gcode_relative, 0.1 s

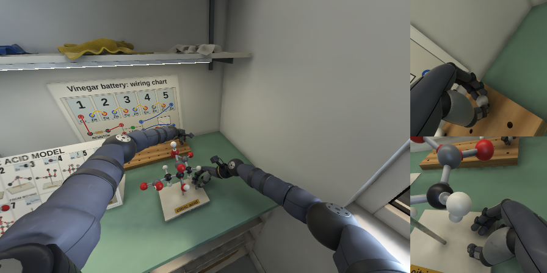R 511 231 36, -57 45 -68, 72 68 -15, 22, tips 15 28 124, 24 65 125, 6 65 125, -10 41 66, -22 39 60. L 779 459 53, 23 12 -97, -93 -25 -26, 14, tips 15 -33 124, 25 -62 126, 7 -62 126, -10 -40 60, -21 -40 54. Base. Head 22 33. Camera 129 31 590, 78 31 -54, 37 -93 0

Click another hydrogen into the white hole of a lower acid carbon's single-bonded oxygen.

T1 G91 G1 X0.0 Y0.0 Z0.0 A0.0 B0.0 C0.0 S31.0
T2 G91 G1 X0.3 Y-0.2 Z7.9 A0.0 B0.0 C0.0 S0.4
T2 M100 (ring) 0.1 -1.0 -1.6
T2 M100 (little) 0.0 -0.5 -1.3
